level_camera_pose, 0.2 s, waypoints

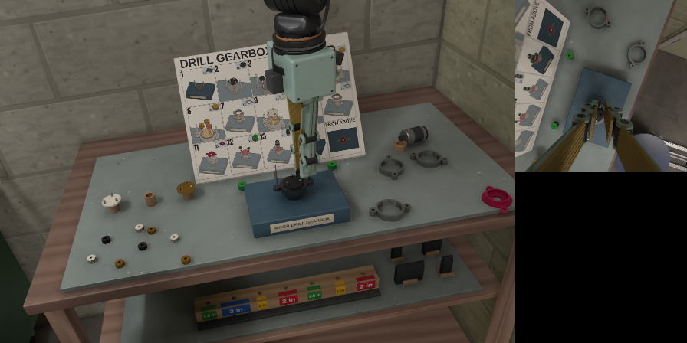R 42 505 755, -1 100 0, 34 0 -94, 15. Camera 637, -6 56 82, 99 11 0
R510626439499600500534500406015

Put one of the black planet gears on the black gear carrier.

R510628439500600500534500406008
